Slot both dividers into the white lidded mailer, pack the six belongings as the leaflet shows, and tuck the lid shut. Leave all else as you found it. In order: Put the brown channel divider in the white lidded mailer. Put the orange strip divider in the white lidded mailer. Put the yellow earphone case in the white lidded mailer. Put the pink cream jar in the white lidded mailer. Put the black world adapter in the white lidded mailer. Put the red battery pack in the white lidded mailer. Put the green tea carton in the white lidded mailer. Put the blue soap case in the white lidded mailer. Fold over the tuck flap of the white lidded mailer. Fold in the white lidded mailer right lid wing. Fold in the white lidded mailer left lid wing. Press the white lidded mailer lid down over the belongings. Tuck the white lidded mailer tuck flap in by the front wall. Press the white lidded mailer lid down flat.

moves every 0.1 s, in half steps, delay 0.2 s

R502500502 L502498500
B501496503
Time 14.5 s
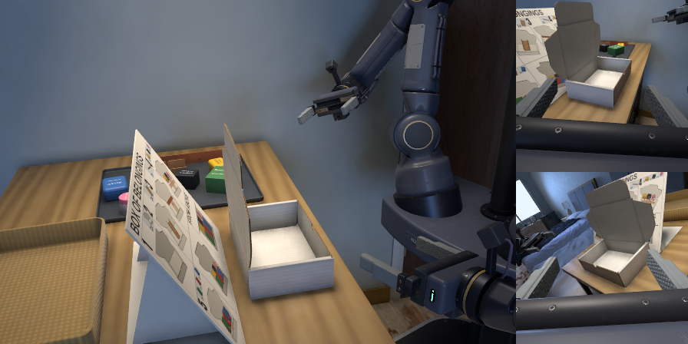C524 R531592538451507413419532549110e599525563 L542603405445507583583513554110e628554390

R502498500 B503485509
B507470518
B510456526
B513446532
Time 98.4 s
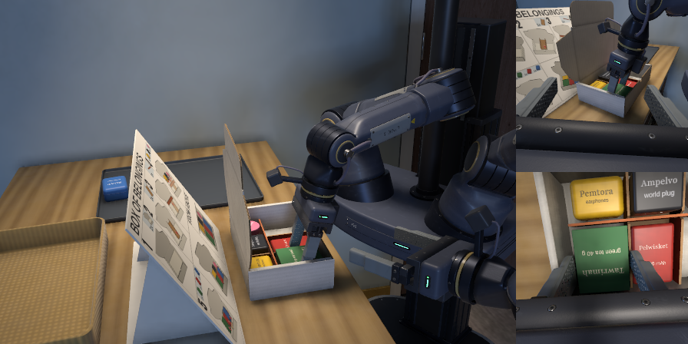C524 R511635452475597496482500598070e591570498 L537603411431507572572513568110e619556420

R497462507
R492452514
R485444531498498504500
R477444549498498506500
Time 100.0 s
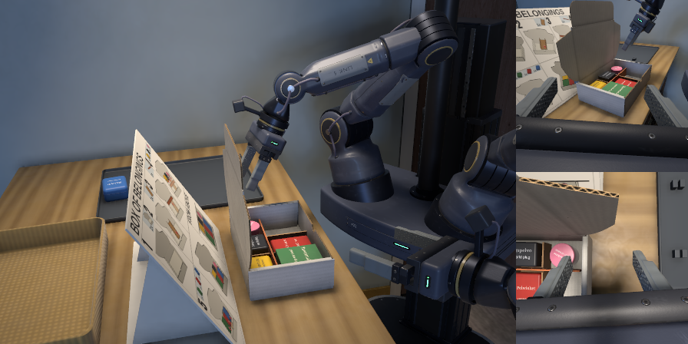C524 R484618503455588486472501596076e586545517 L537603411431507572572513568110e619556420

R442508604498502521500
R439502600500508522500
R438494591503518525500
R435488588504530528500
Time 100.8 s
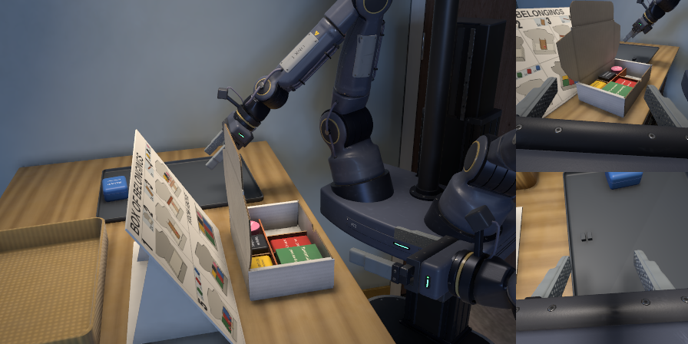C524 R458618543427568498491494599079e558524547 L537603411431507572572513568110e619556420

R433468572506552537500e427510467
R436468571505552535500e431520430
R438472565502550531500e437530407
R439480559500548526500
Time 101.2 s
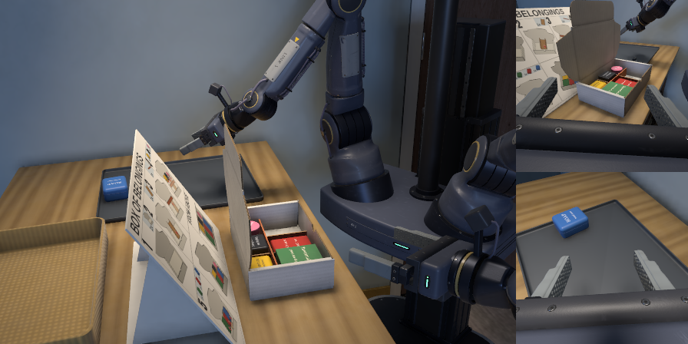C524 R444612558417548530529492595079e544523549 L536603411431507572572513568110e619557420

R438492544494546515500
R437504526485542505500
R436522502473536491500
R434534488465532481500
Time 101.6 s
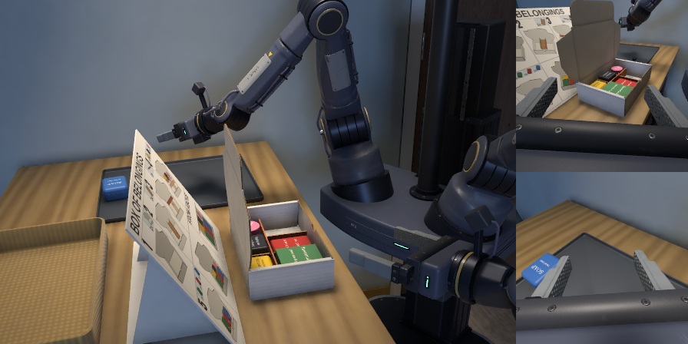C524 R431609569426537556561500580079e531531531 L536603411431507572572513568110e619556420

R433542474458530472500
R433544468455528468500
R436544462452526469500
R436542462452526469500
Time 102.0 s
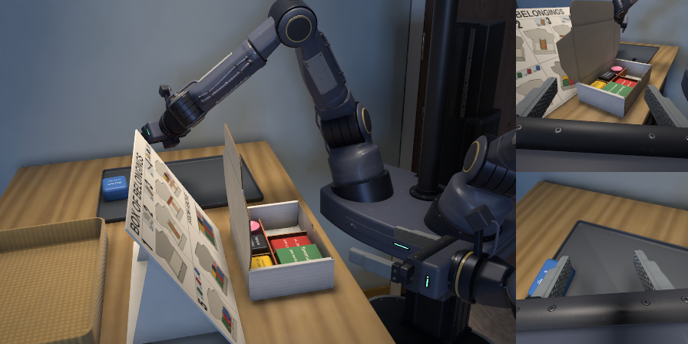C524 R418617565447561559578507562079e515535535 L536603411431507572572513568110e619556420

R436540462454528470500
R437540463458526472500
R446534464462522476500
R457526473469518481500
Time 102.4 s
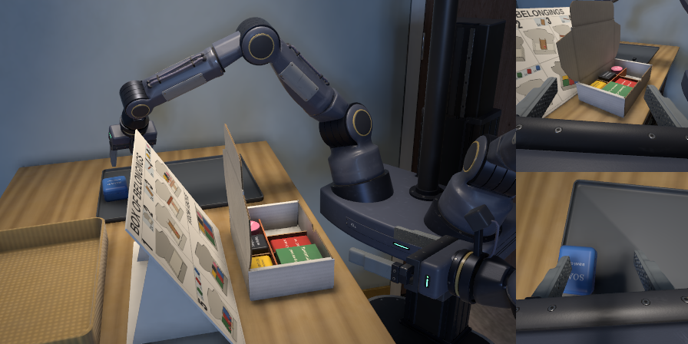C524 R404625557474587543590505543079e495546543 L536603411431507572572513568110e619556420

R469518481478512486500
R481512488484508491500
R492504492
R498500499
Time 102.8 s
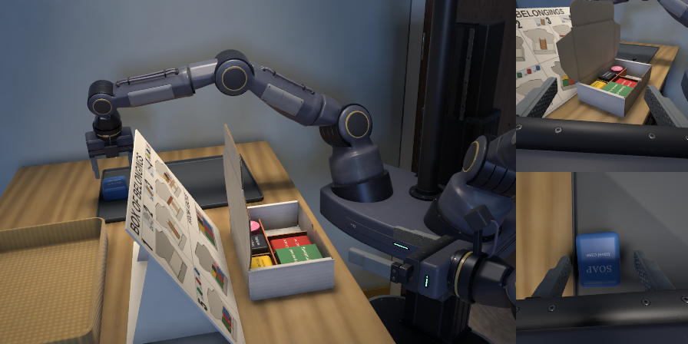C524 R395631552491596527595500532079e479564547 L536603411431507572572513568110e619556420

hold
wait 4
R503498499
hold
hold
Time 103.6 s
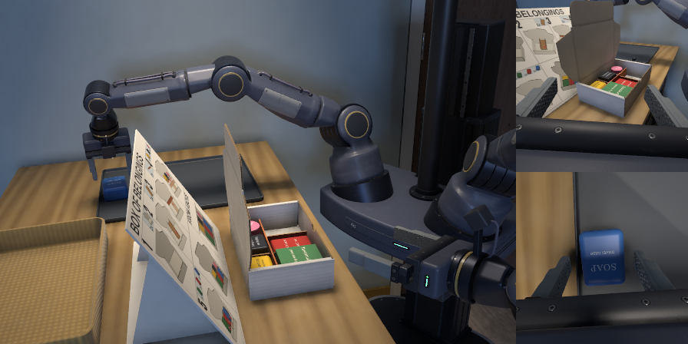C524 R395631551492597525595500531079e477568548 L536603411431507572572513568110e619556420

hold
R503504503
R503510503
R502516505
R502518505
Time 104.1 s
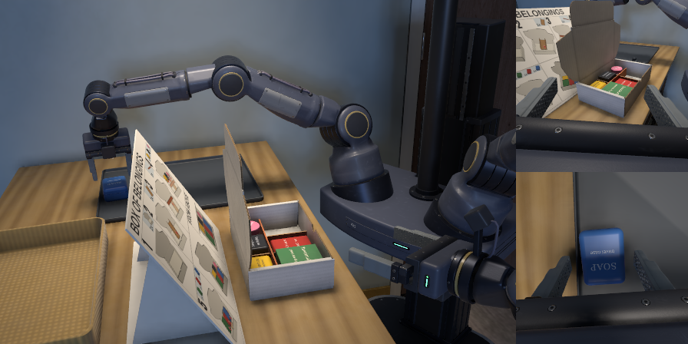C524 R395631551492597525595500531079e477568548 L536603411431507572572513568110e619556420

R502516505
R503512503
hold
hold
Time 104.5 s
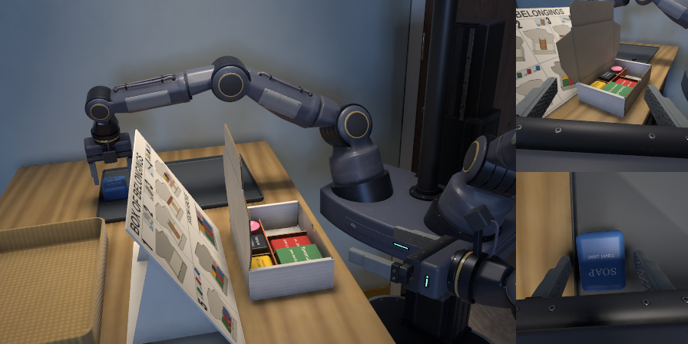C524 R395635552492597525595500531079e477568548 L536603411431507572572513568110e619556420

hold
R502498501500500500476
hold
hold
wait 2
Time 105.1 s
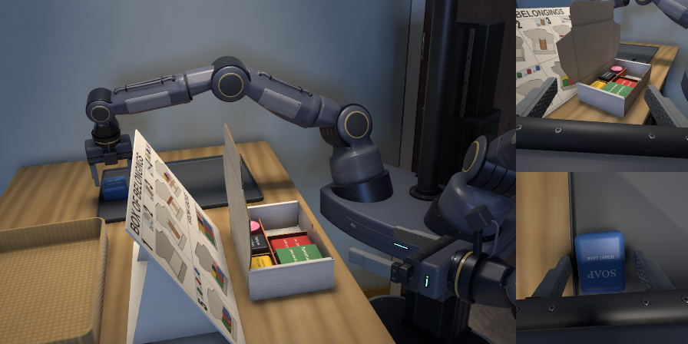C524 R395636552492597525595500531079e477568548 L536603411431507572572513568110e619556420

hold
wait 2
R504490502
R509478499
R525462493499496497500
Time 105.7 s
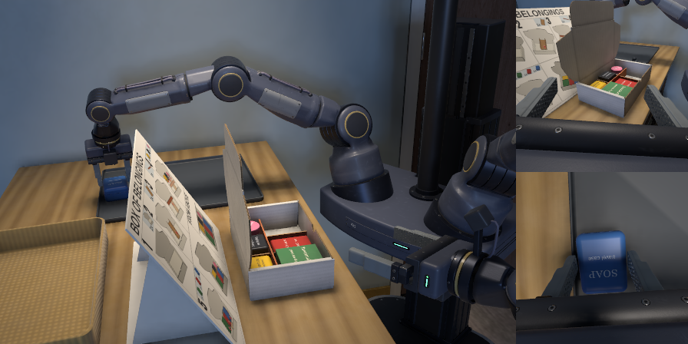C524 R395636552492597525595500531063e477568548 L536603411431507572572513568110e619556420

R545454486499492497490
R569450479500486496500
R587450473500482494500
R602454469500480489500
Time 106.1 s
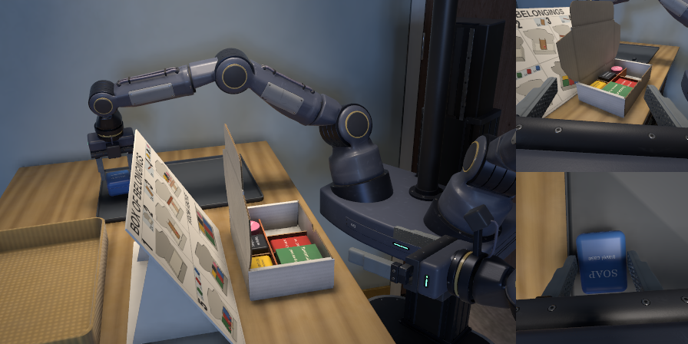C524 R398631551493597524595499532063e481561548 L536603411431507572572513568110e619556420

R609460467498476488500
R611464468498474488500
R612466466496472488500
R614470465496470488500
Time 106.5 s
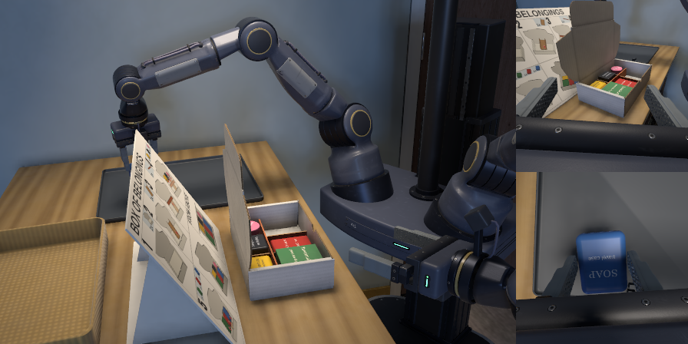C524 R419621545494597523588494547063e496544550 L536603411431507572572513568110e619556420

R612474466496468490500
R612478464497466492500
R611482462496466494500
R612486455495464496500
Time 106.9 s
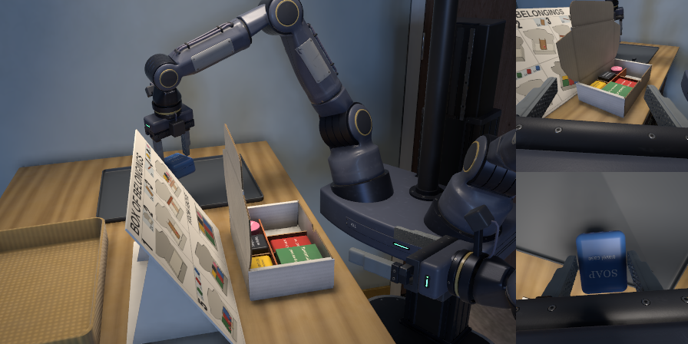C524 R442615538497598520576489565063e511532559 L536603411431507572572513568110e619556420

R607488451494462500500
R602494447493462501500
R603498441494458504500
R595500433495458507500
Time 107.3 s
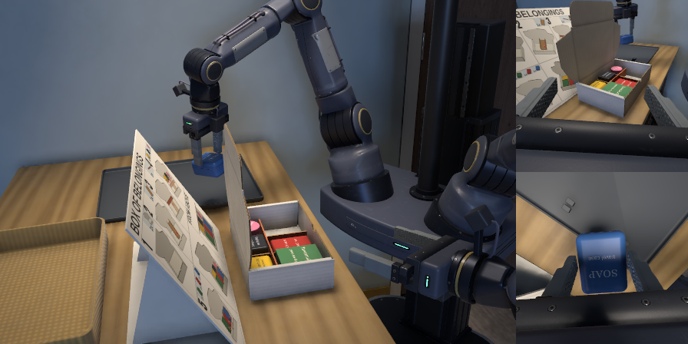C524 R462613530495599516559490580063e522527569 L536603411431507572572513568110e619556420

R587502426494456508500
R582504417494454510500
R577506413495454511500
R571508406496454509500
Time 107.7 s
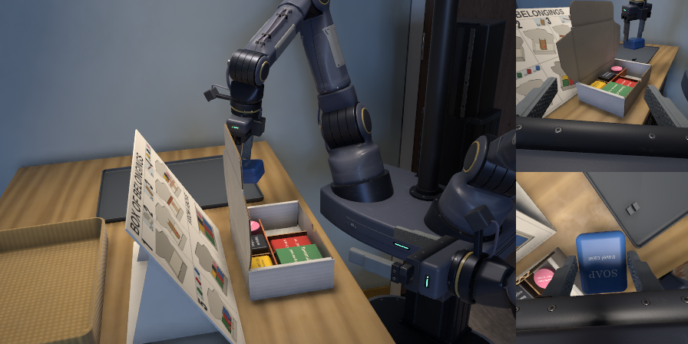C524 R484613515485599509529496595063e527526574 L536603411431507572572513568110e619556420

R560512408496458509500e500494442
R548514416497464507500
R536516435498470506500
R520516458499480502500
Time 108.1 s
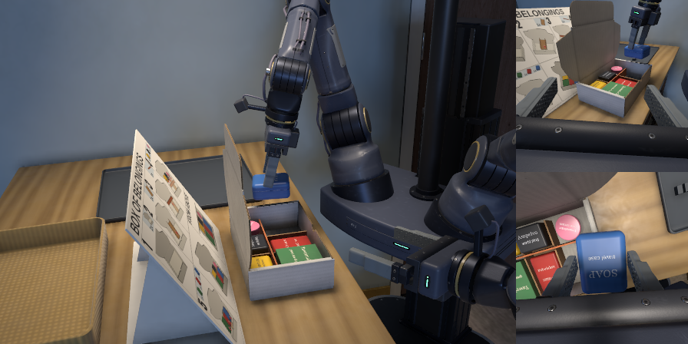C524 R498615496477597500498499600063e527525566 L536603411431507572572513568110e619556420

R509512478497490501500
R503506493
R503500499
R501498503500500500500
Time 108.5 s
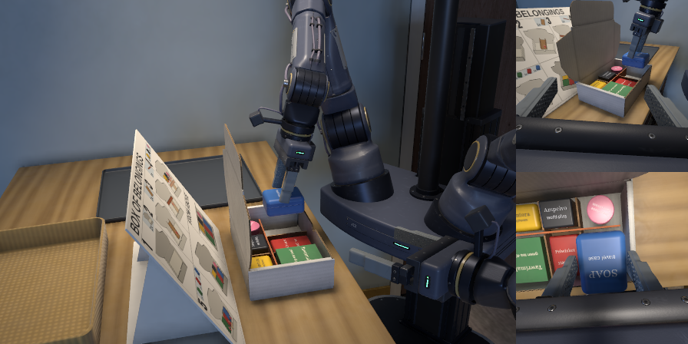C524 R503618486474597496483500598063e526525558 L536603411431507572572513568110e619556420

hold
hold
hold
R498498504
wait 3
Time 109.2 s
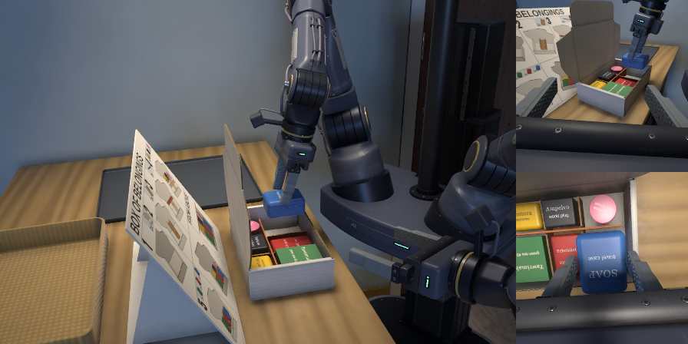C524 R503619486474597495482500598063e526525558 L536603411431507572572513568110e619556420

R501506503
R501516503
R500530504
R501540503
R501546503500498500500
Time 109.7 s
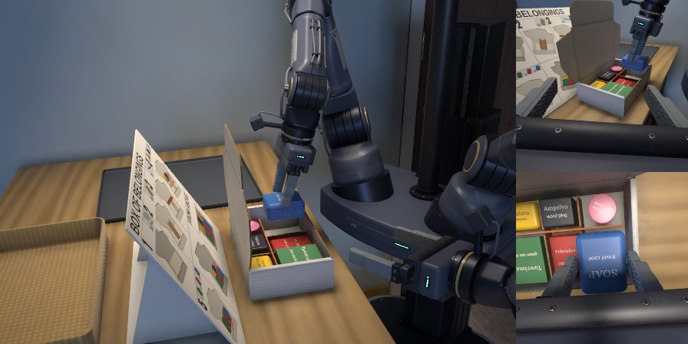C524 R503621486474597495482500598063e526526557 L536603411431507572572513568110e619556420

R501548503
R499542502
R499534502
R501520503
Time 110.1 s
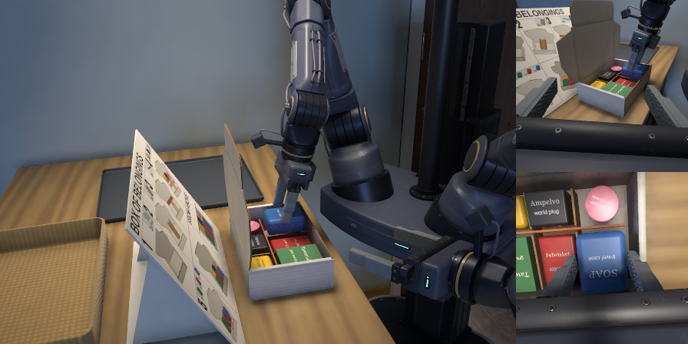C524 R503631486474597495481500598063e525527552 L536603411431507572572513568110e619556420

R501512503500500500510
R501504503500500500504
hold
hold
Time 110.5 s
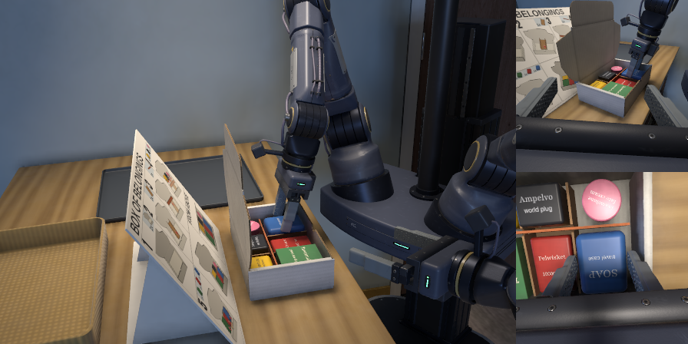C524 R503635486474597495481500598063e524527548 L536603411431507572572513568110e619556420

hold
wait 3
R499484502
R497468501498500504500
R493440497497500512500
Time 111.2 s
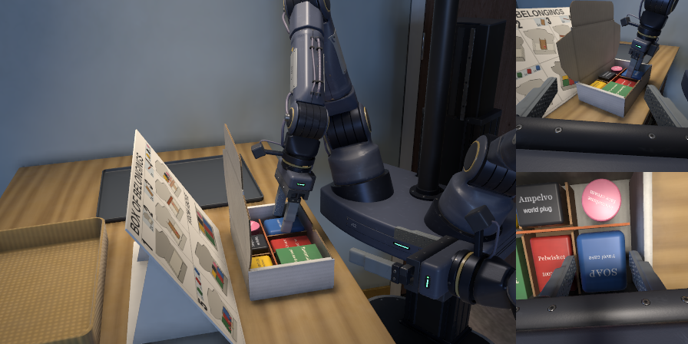C524 R503635486474597495482500598067e524527548 L536603411431507572572513568110e619556420

R483416493495498522500
R472396484493498538500
R461390479490496550489
R453384472487496557500
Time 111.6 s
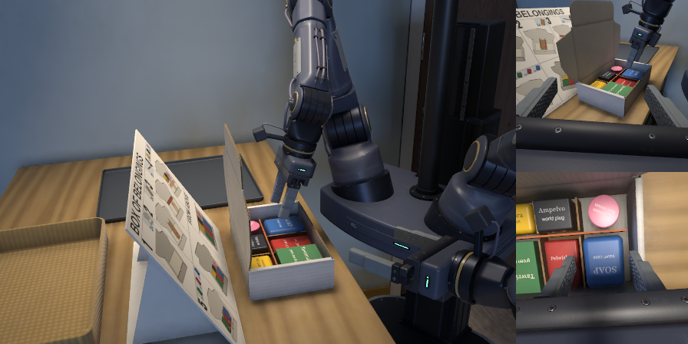C524 R502624485467594493481500598067e527526554 L536603411431507572572513568110e619556420

R452384469486496559476
R454382464487498562500
R459382459487500564479
R460388455487502564500
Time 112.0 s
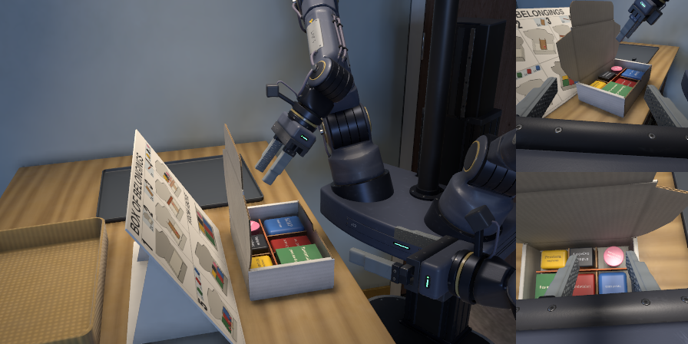C524 R494604480440579486479501598058e531524559 L537603411431507572572513568110e619556420

R461398453487504562500
R450422453488504560500e522504436
R442448457490504554500
R448476468493502543500
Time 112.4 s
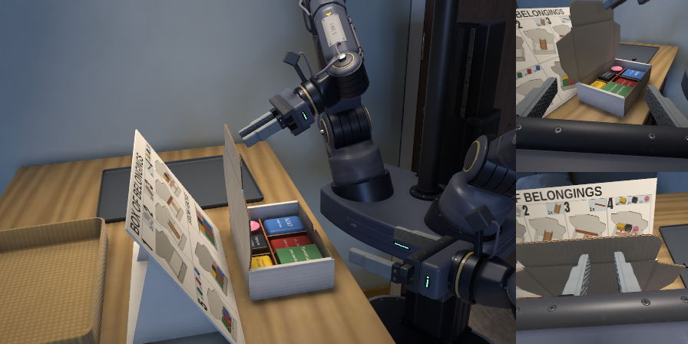C524 R485578470410540481479500598030e535524554 L536603411431507572572513568110e619556420

R458494480494500530500
R477502493498500516500
hold
hold
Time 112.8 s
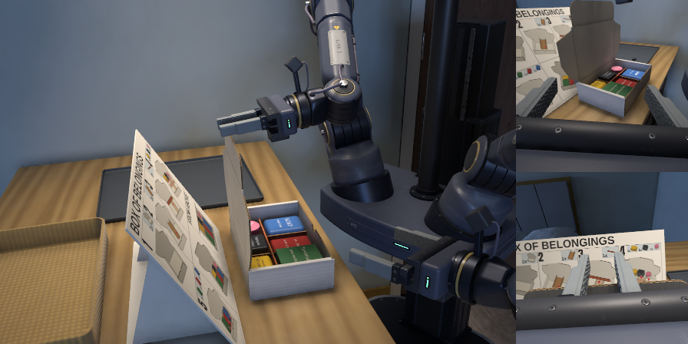C524 R475572463402510481481500598030e537526541 L536603411431507572572513568110e619556420

hold
R500504504
R500510504
R507514505
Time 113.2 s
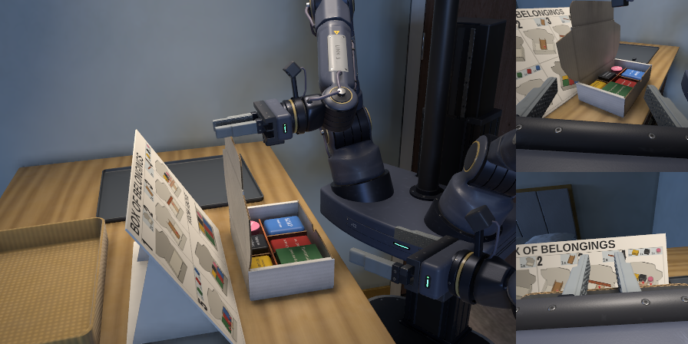C524 R474572462402507481481500598030e537526540 L537603411431507572572513568110e619556420

R513512505
R519508506
R519504506
R521502507
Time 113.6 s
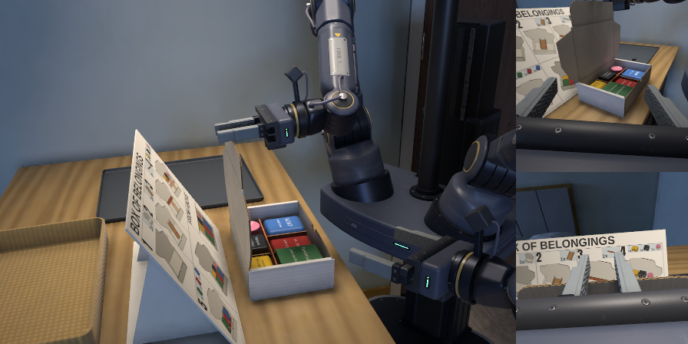C524 R475574463402507481481500598030e537526539 L537603411431507572572513568110e619556420

R523502507499500502500
R525504508498500506500
R525504508497500512500
R525504508496500514500
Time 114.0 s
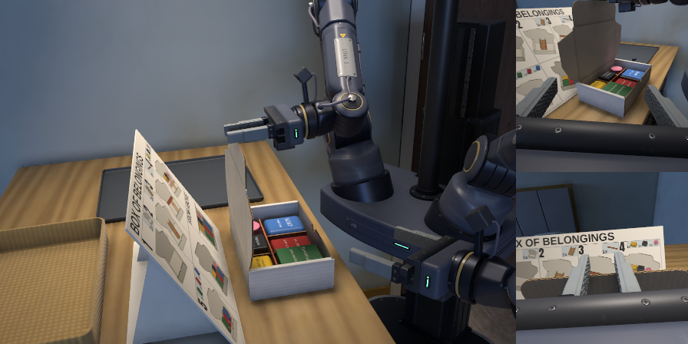C524 R479575464402506481481500598030e539526539 L537603411431507572572513568110e619556420

R525506508498500514500
R527512507498500516500
R529518508497500518500
R529528508498500516500
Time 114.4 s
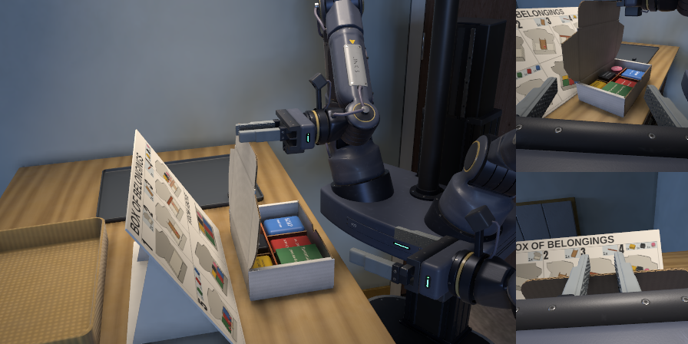C524 R484575465402496481481500598030e542527536 L537603411431507572572513568110e619556420

R525538508500500511500
R519550506500500504500
R511556505
R507546505
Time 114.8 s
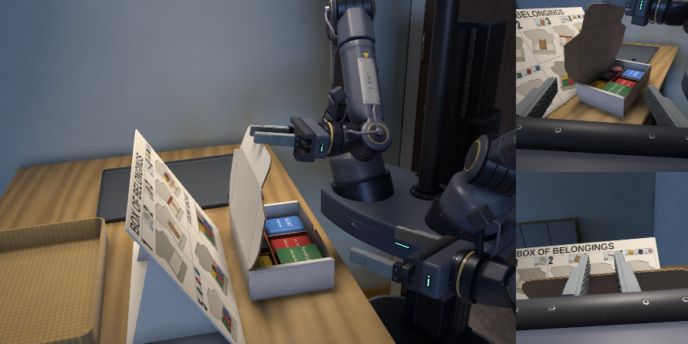C524 R491577466403482481481500598030e546529529 L537603411431507572572513568110e619556420

R505538504
R501534503
R498530504
hold
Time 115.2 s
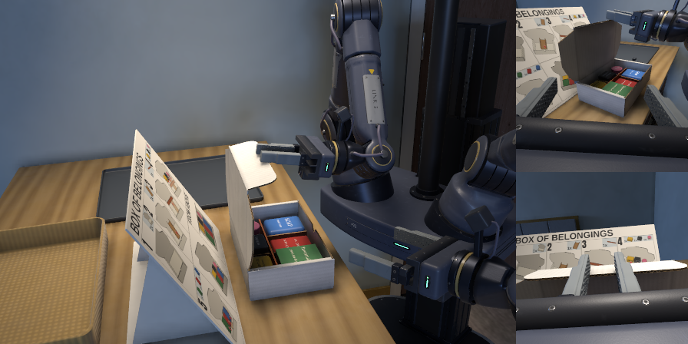C524 R493586466403482481481500598030e548532522 L536603411431507572572513568110e619556420

R497500503
R497474503
R495454502
R493452501
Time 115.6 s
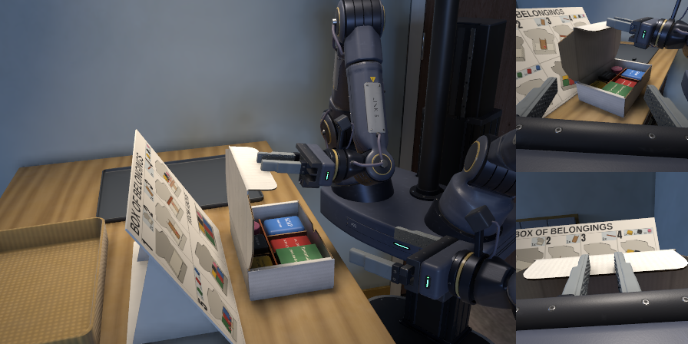C524 R493590466403482481481500598030e549534519 L537603411431507572572513568110e619556420

R493462501
R495478502
hold
hold
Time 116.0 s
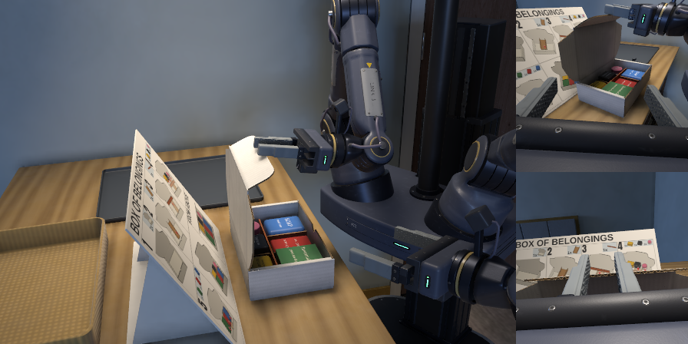C524 R492581466403483481481500598030e547530526 L537603411431507572572513568110e619556420

hold
B501501505
B502504519
B504508537
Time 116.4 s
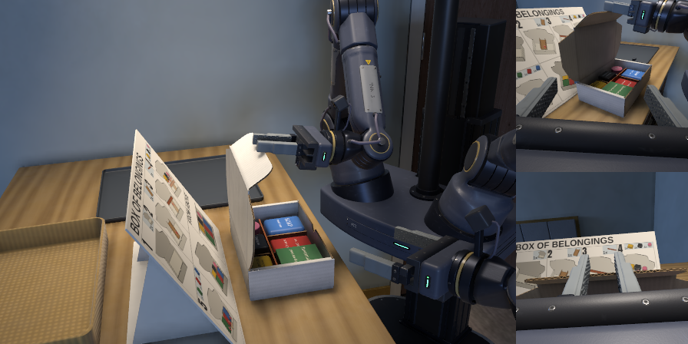C524 R492580466403483481481500598030e547530527 L537603411431507572572513568110e619556420

B505511549
B505511547
R501498503 B504508535
B502504517
